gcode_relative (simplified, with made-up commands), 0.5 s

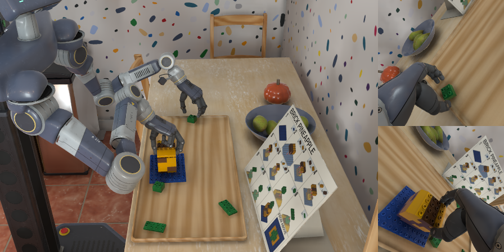R 426 -28 846, 1 -18 -98, 100 5 0, 57, tips 15 11 124, 23 83 125, 6 83 125, -10 42 56, -22 42 51. L 517 321 790, 0 0 -100, -91 42 0, 51, tips 15 -14 124, 24 -79 125, 6 -79 125, -10 -40 66, -21 -39 60. Base. Camera 512 -1270 1734, 0 84 -54, 100 -1 -2

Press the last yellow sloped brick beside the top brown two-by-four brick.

T1 G91 G1 X-0.6 Y-1.9 Z5.3 A-5.3 B-0.3 C0.0 S42.5
T2 G91 G1 X0.4 Y0.2 Z-0.4 A0.0 B0.0 C0.0 S50.4
